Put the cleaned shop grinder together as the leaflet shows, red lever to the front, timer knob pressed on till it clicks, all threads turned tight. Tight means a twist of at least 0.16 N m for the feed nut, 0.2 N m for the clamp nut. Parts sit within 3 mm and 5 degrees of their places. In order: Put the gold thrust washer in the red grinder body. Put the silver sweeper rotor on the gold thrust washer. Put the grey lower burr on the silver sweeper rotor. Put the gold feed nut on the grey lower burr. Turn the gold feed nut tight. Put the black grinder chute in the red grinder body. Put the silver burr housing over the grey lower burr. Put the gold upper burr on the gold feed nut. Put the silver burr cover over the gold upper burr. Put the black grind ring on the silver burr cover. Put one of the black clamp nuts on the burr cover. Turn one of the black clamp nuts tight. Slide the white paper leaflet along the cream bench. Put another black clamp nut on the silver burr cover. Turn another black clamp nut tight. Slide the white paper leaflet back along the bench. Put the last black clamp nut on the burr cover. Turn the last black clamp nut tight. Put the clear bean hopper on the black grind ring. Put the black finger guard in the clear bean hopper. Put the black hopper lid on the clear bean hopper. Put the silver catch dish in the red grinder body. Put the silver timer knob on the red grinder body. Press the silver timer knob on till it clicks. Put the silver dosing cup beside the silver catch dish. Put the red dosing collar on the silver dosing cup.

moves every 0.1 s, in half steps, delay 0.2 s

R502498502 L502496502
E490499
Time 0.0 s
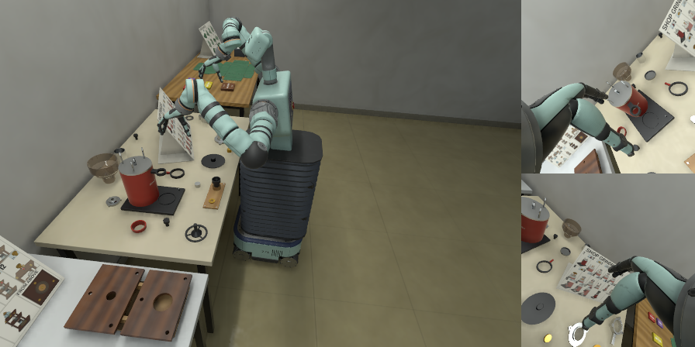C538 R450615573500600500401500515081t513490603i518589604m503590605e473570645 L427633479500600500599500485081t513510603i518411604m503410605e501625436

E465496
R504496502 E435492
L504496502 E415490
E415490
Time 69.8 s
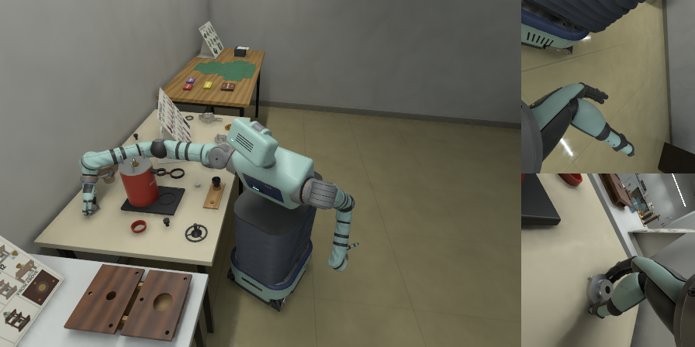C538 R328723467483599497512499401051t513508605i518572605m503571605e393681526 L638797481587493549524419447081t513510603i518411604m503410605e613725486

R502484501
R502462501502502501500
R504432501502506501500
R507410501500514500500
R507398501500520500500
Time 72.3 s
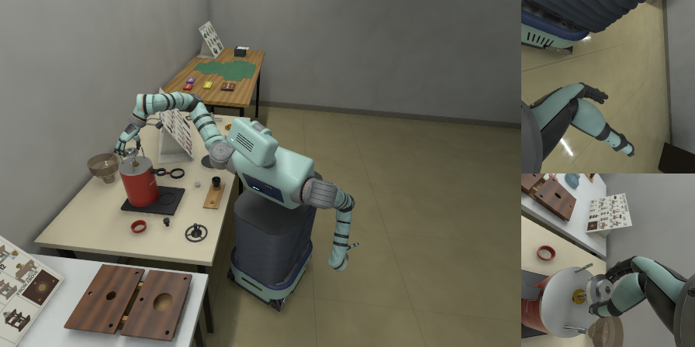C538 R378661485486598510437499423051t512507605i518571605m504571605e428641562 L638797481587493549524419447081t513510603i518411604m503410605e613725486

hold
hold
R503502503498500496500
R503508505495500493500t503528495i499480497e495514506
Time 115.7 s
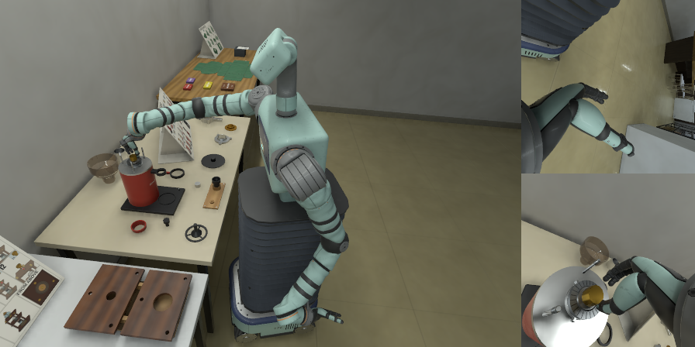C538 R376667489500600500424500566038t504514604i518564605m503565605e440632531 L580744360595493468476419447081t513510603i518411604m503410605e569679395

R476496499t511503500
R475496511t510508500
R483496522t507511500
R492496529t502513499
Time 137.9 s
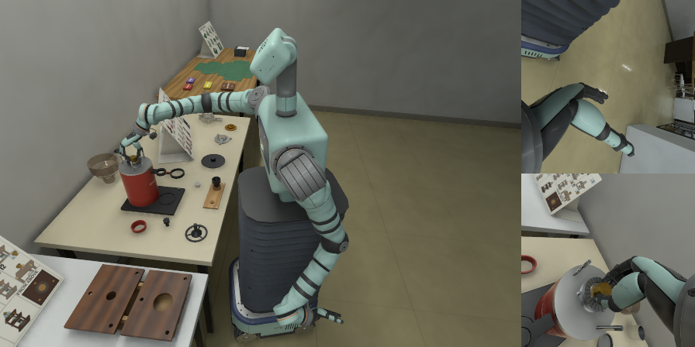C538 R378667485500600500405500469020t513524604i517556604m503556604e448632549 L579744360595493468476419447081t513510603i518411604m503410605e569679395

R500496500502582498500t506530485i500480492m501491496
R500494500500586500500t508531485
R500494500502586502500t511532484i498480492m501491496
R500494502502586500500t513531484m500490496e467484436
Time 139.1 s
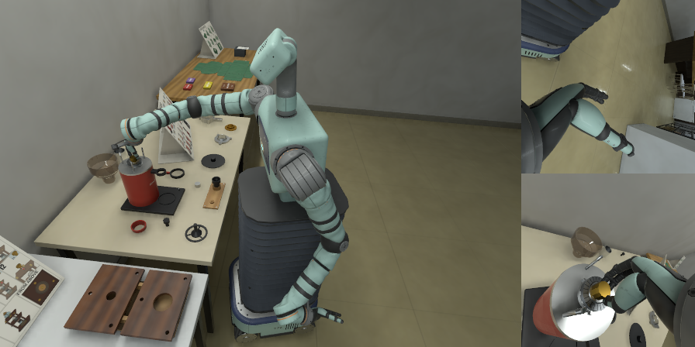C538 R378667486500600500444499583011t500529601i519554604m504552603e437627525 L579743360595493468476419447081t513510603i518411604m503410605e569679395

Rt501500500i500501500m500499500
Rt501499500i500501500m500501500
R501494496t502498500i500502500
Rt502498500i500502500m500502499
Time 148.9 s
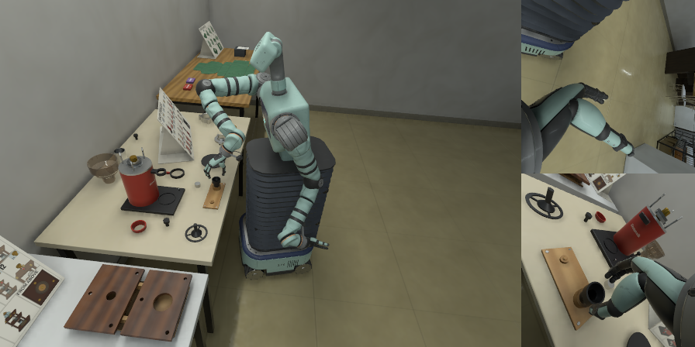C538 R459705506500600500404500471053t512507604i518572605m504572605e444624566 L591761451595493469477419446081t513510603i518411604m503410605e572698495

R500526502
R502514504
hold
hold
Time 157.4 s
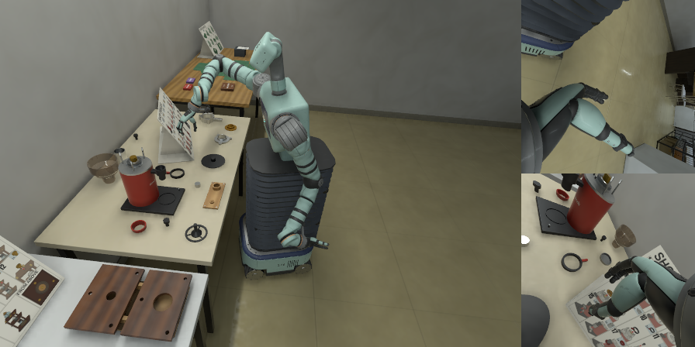C538 R419681571507600503410507457054t512506604i518572605m503572605e459617651 L591761452595493469476419447081t513510603i518411604m503410605e572699495

R507520604503520496500
R505522602501520496500
R503522602501520496500
R501522603503522496500
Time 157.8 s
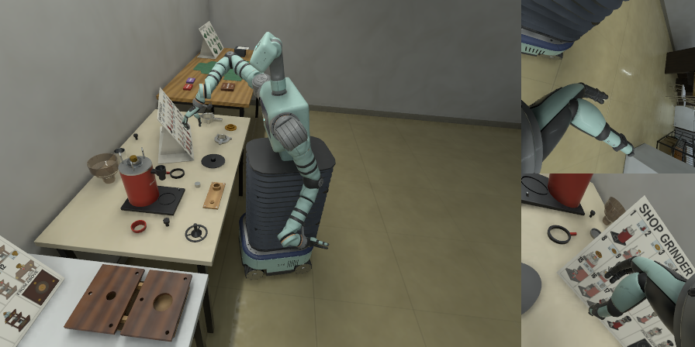C538 R421687594511599503405511471054t512506604i518572605m503572605e474615663 L591761452595493469476419447081t513510603i518411604m503410605e572699495

R497522603503522496500
R496520601501522496500
R496520601501524494500
R494520601501526494500
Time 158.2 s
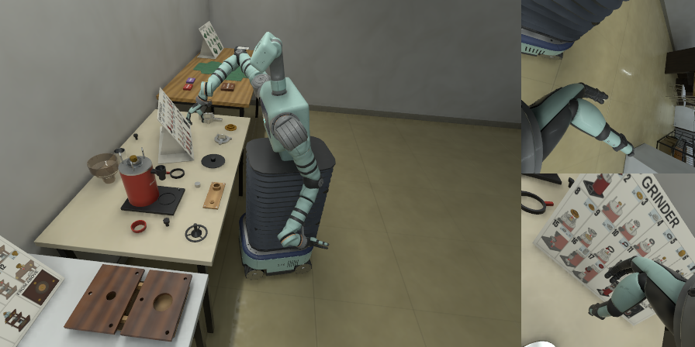C538 R420692617514599501402514487054t512506604i518572605m503572605e485613668 L591761452595493469476419447081t513510603i518411604m503410605e572699495

R492520602501526496500
R492518602501526496500
R493516604501526496500
R495516603501528496500
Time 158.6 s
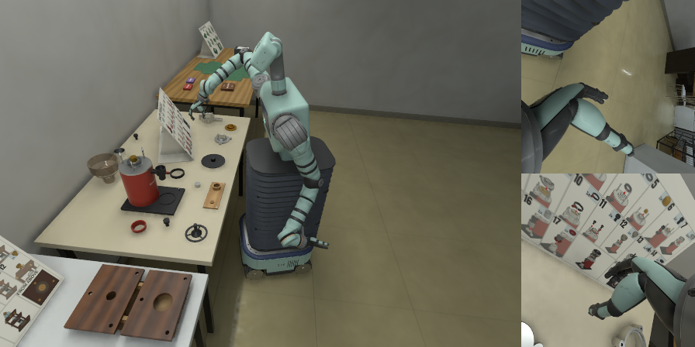C538 R418698640519598498402519506054t512506604i518572605m503572605e490613669 L591761452595493469476419447081t513510603i518411604m503410605e572699495

R495514603499530494500
R495512603499530494500
R495508603499530494500
R497506603499532494500e483510496
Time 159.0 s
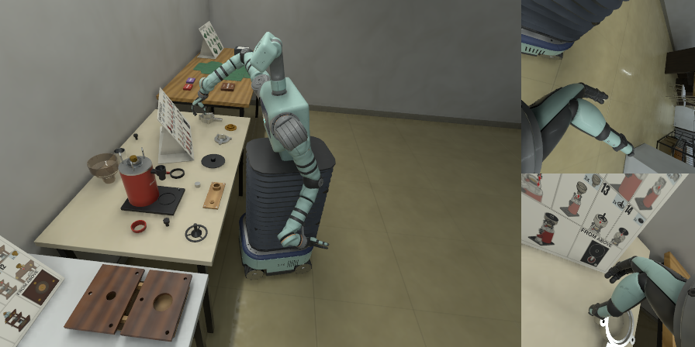C538 R417702664523597492407524527054t512506604i518572605m503572605e490614670 L591761452595493469476419447081t513510603i518411604m503410605e572699495

R500508601500532496500e475514495
R502512595500530496500
R502524564500522496500
R502534530502512498500
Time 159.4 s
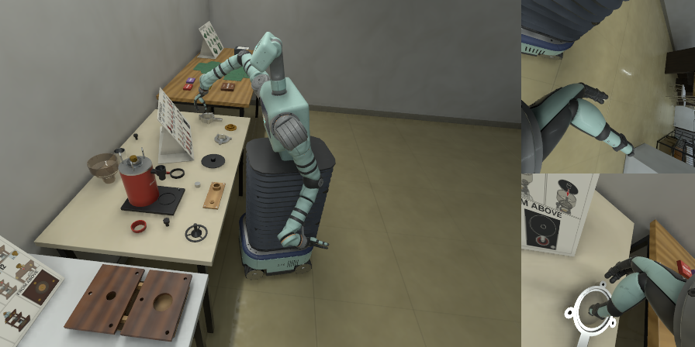C538 R416704687524596485417529548054t512506604i518572605m503572605e485618669 L591761452595493469476419447081t513510603i518411604m503410605e572699495

R501524510
hold
hold
hold
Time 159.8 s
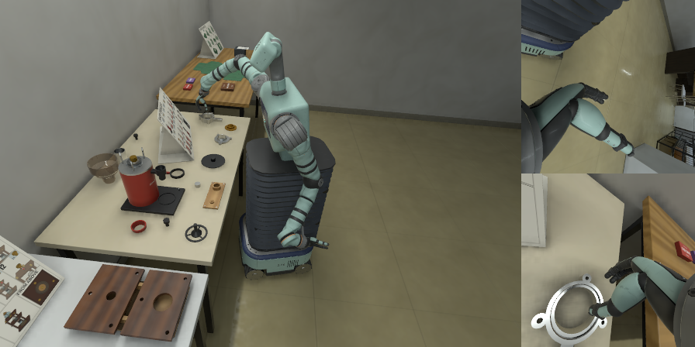C538 R416710694525595483422530555054t512506604i518572605m503572605e482621668 L591761452595493469476419447081t513510603i518411604m503410605e572699495

hold
hold
R501496496
R501494494
hold
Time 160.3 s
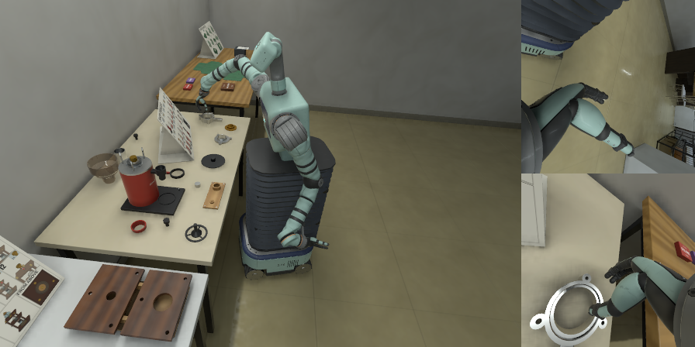C538 R416710693524595483422530555054t512506604i518572605m503572605e482621668 L591761452595493469476419447081t513510603i518411604m503410605e572699495

hold
hold
Rt500507500i500495500m500494500
Rt500512500i500489500m500489500
Rt500512500i500489500m500488500
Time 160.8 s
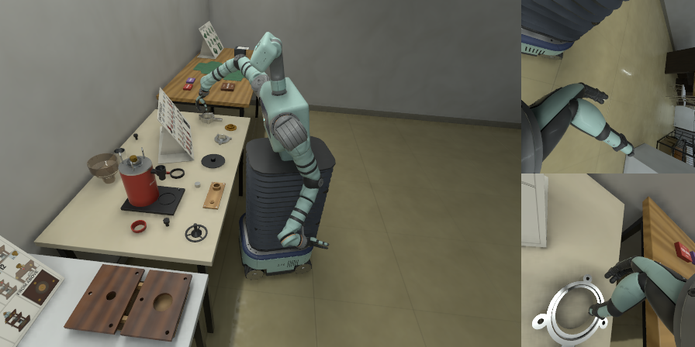C538 R416710693524596483422530555052t512507604i518572606m503572605e482621668 L591761452595493469476419447081t513510603i518411604m503410605e572699495

Rt501505500i500497500m500499500
Rt502517497i500490498m500495499
Rt500502500i500497500m500498500
Rt501510498i500491498m500494499
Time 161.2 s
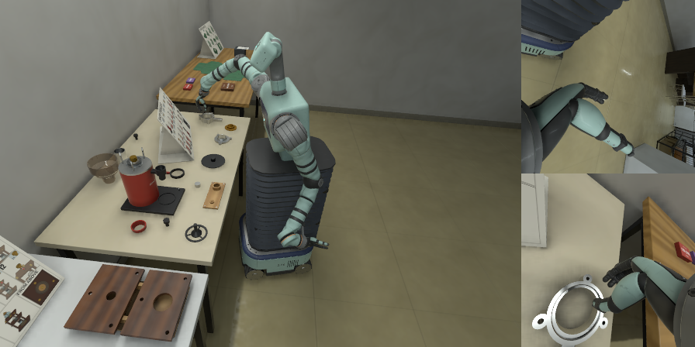C538 R416710693524595483422530555031t513519604i518562605m503563605e482621668 L591761452595493469476419447081t513510603i518411604m503410605e572699495

Rt499495501i500502501m500499500
R501504496
R499518494t499494501i500504501
R499526494
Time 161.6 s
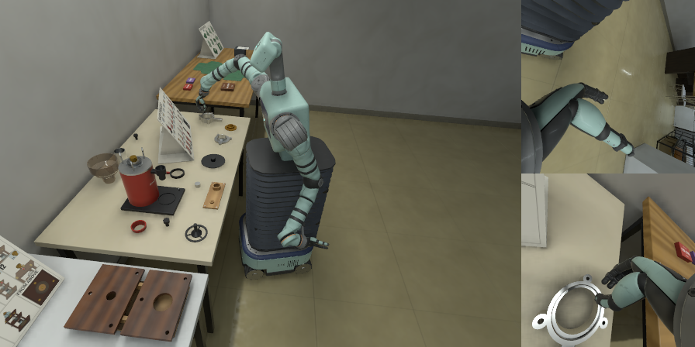C538 R416711693524596483422530555024t513522604i518558605m503559605e482621668 L591761452595493469476419447081t513510603i518411604m503410605e572699495

R500528496
R502528498
R502526498
R502516498
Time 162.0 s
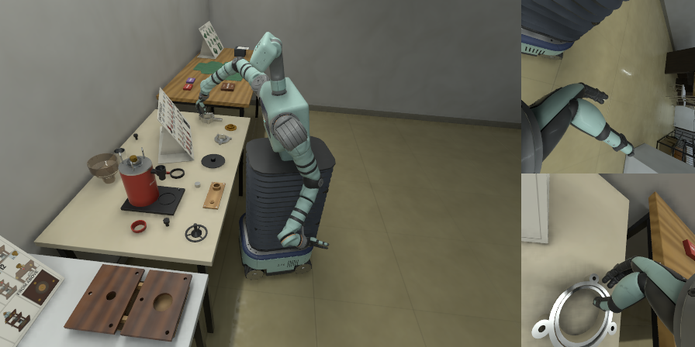C538 R415718692525595483422530555028t513519604i518560605m503559605e479626667 L591761452595493469476419447081t513510603i518411604m503410605e572699495

R502504500
R502498500
R502496498
hold
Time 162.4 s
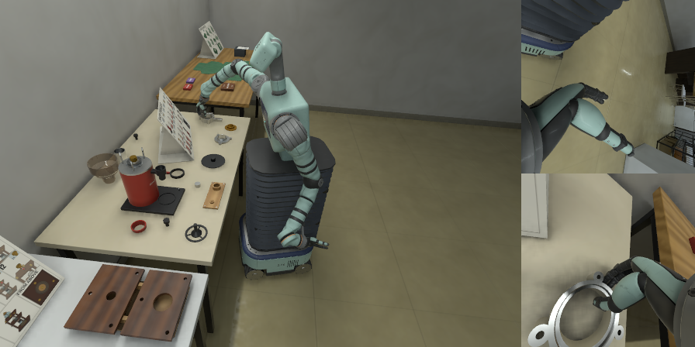C538 R415721692524595483422530555028t513519604i518560605m503559605e478627667 L591761452595493469476419447081t513510603i518411604m503410605e572699495

Rt500505500i500495500m500496500
hold
Rt500505500i500494500m500496500
Rt500504500i500494500m500496500
Rt500504500i500494500m500496500
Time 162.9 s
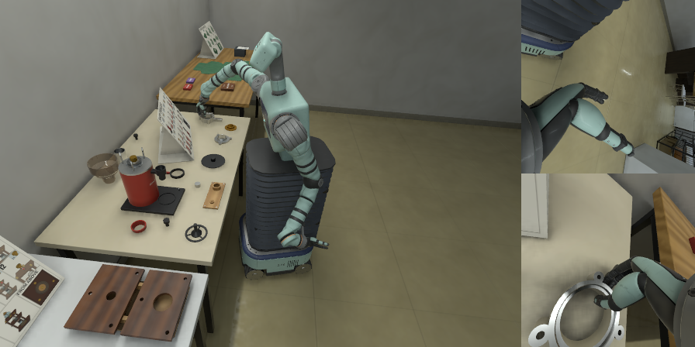C538 R415721692524595483422530555020t513523604i518555605m503556605e478627667 L591761452595493469476419447081t513510603i518411604m503410605e572699495

Rt500504500i500494500m500496500
Rt500504500i500499500m500495500
Rt500504500m500495500
Rt500505500m500495500
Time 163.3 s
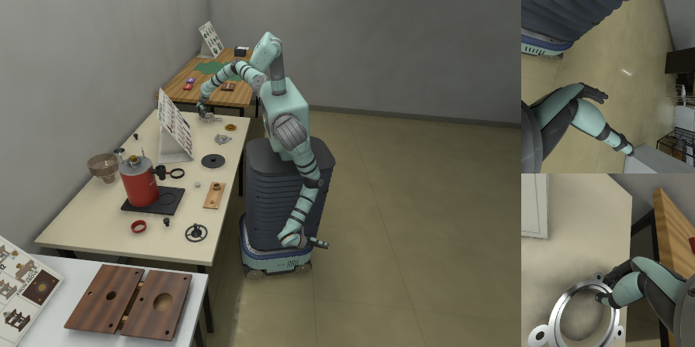C538 R415721692524596483422530555011t513528605i518550606m503551605e478627667 L591761452595493469476419447081t513510603i518411604m503410605e572699495

Rt500501500i500497499m501500500
Rt501514495i499488496m500496498
Rt503527486i498479491m501491495
Rt505536478i498474486m500487493
Rt504529484i498480490m500490495
Rt503527486i496483491
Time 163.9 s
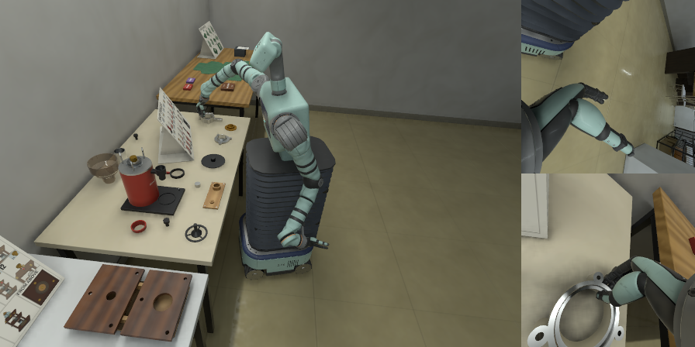C538 R415721692524596483422530555005t513531604i520548605m504549605e478627667 L591761452595493469476419447081t513510603i518411604m503410605e572699495

Rt504525488i498483493m501492496
R502480498
R502456498
R505440479
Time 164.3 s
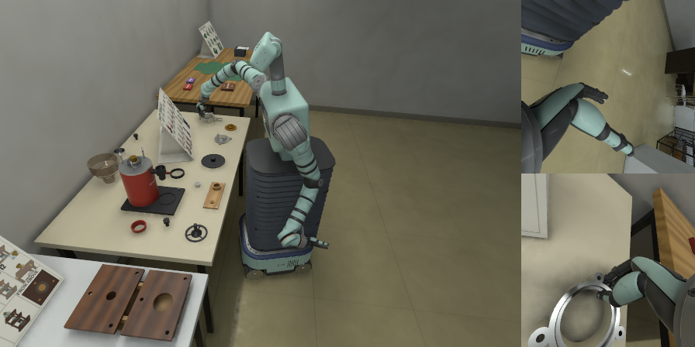C538 R415721692524596483422529555005t513531604i519548605m502548605e479627667 L591761452595493469476419447081t513510603i518411604m503410605e572699495

R510430448t504529485i498480490m502490495
R511428428t505532481i498478488m502489494
R512430420t505535479i498476487m501488494
R514434418i498477487
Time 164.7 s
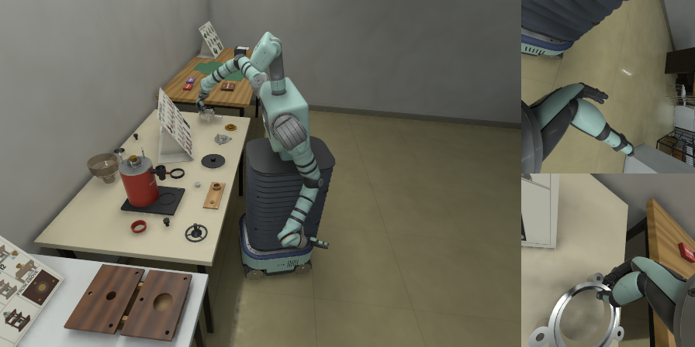C538 R416708685524596484421529555005t513531604i518548605m504548605e486617669 L591761452595493469476419447081t513510603i518411604m503410605e572699495

R514434418t507535479
R512434418
R512434418
R513442428
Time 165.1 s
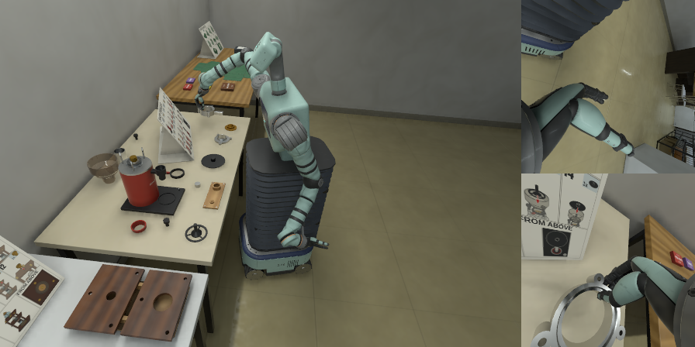C538 R419695667523596484421528555004t512531604i517547605m502548604e493611670 L591761452595493469476419447081t513510603i518411604m503410605e572699495

R511454444
R506470465
R502484484
hold
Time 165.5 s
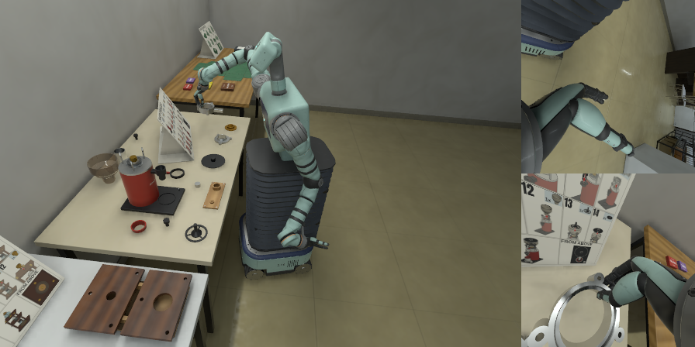C538 R421684654523596484421528555004t513531604i517547605m502547604e496609670 L591761452595493469476419447081t513510603i518411604m503410605e572699495

hold
R504494498 L502498498
R504482498e502488500 L500490498e512486484
R504464498498498500500e502472502 L498476498500500502500e527466471
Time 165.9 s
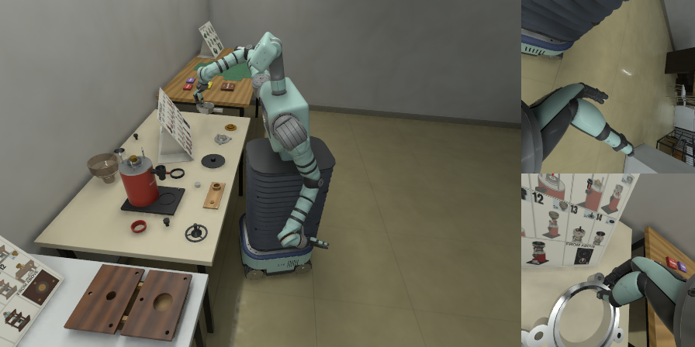C538 R421684653524596484422529555003t513531604i517547605m502547604e496609670 L591761452595493469476419447081t513510603i518411604m503410605e572699495

R504448498e504462501 L500462498e532452466
R506442499e504464501 L504450500e528452478
R504452498e502470502 L504452498500498500500e513458492
R500460498e498474502 L502460498e504464498
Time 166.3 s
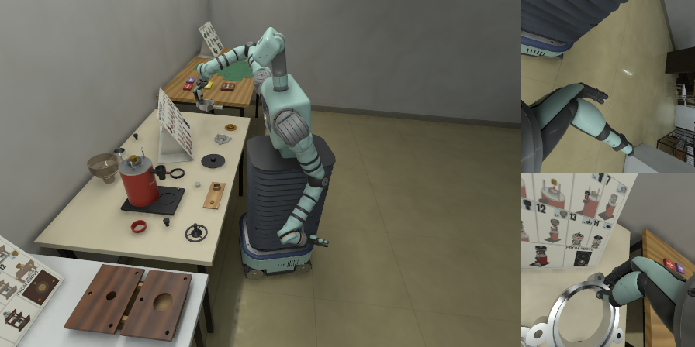C538 R421675653523596483421529554004t513531604i517547605m502547604e497601670 L590754452595494468477419447081t513510603i518411604m503410605e578689490

R498462498t504534478e498474502 L502462500e502466500
R500468498e498478502 L504466500e500466498
R502480498500500498500e496488502 L504480500e497474492
R504492498e494500501
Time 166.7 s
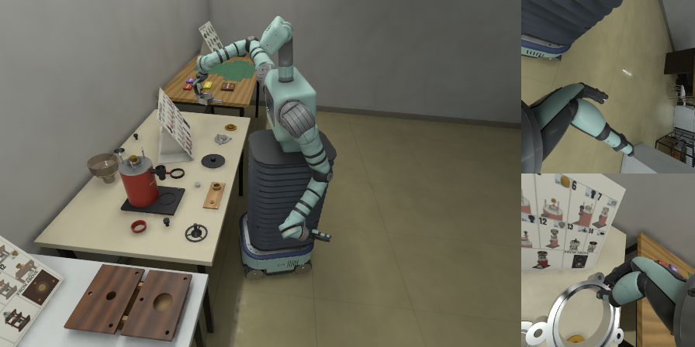C538 R421667653524596483421529554004t513531604i517547605m502547604e497596671 L591745452595494469477418447081t513510603i518411604m503410605e579681490

hold
L500498498500500500500
hold
hold
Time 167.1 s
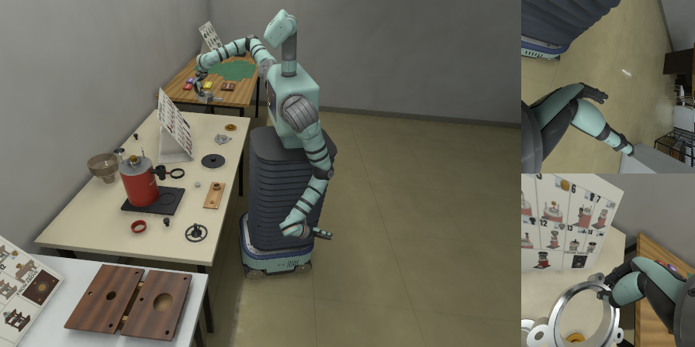C538 R421667653524595483421530554004t513531604i517547605m502547604e497596671 L591744452595493469477419447081t513510603i518411604m503410605e579680489

B501503500
B503512500
B506524500
B509535499
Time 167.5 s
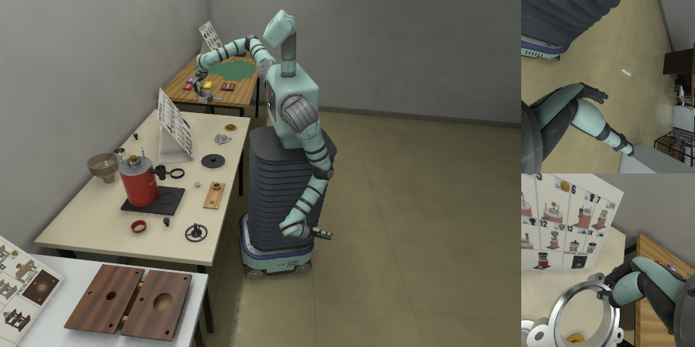C538 R421667652524595483421530554004t512531604i517547605m502547604e496595669 L591743451595493469477418447081t513510603i518411604m503410605e579680487

B512544499
B514552499
B515558499
R500496502500502498500 B515560500
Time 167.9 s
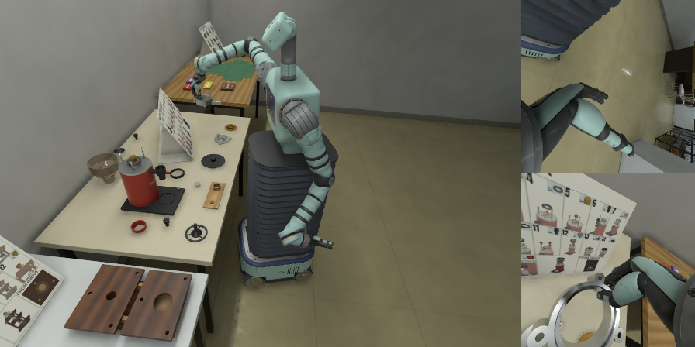C538 R420666634524596483421529554004t512531604i517547605m502547604e495595649 L589744433595493469477419447081t513510603i518411604m503410605e576680467

B515560500
B515558499
B514553499
B512546499
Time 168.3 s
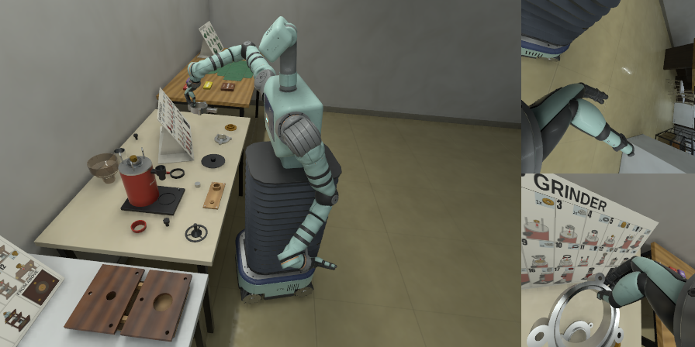C538 R417666607524595483422530555004t512531604i517547605m502547604e492596622 L586744405595493469477419447081t513510603i518411604m503410605e573680440

B510537499
B507526500
B504515500
Rt504535480
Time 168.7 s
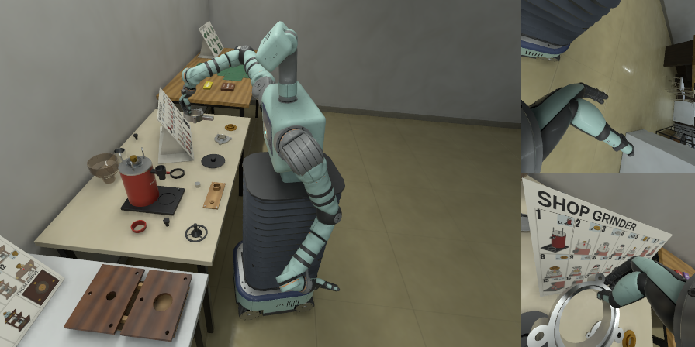C538 R415666587524596484422529555004t512531604i517547605m502547604e490596605 L583744385595494469477419446081t513510603i518411604m503410605e571680422

hold
hold
hold
hold
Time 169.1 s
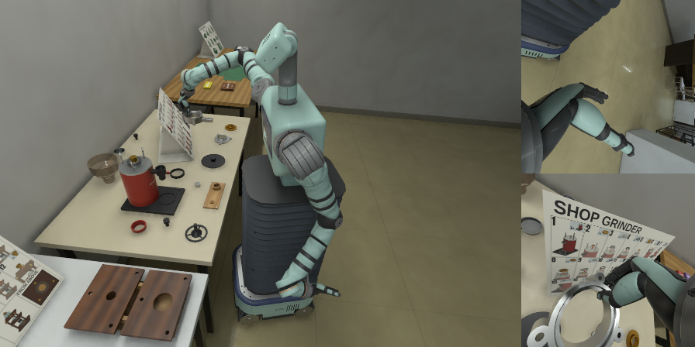C538 R415666586524595483422530555004t512531604i517547605m502547604e490596603 L583743384595493469477418447081t513510603i518411604m503410605e571680421

hold
hold
hold
R494486472
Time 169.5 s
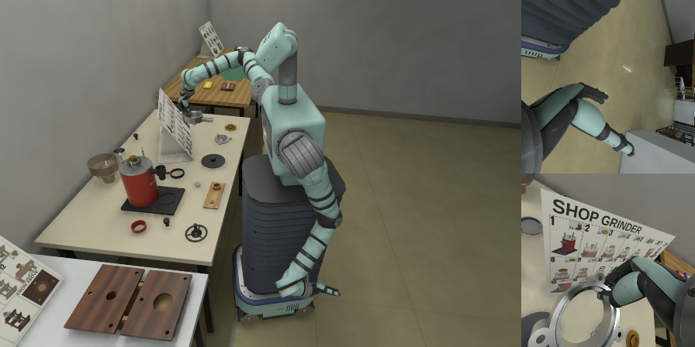C538 R414666585524595483422530555004t512531604i517547605m502547604e490596604 L583744383595493469477419447081t513510603i518411604m503410605e571680421

R484476442
R477470418
R471466403
R466466397
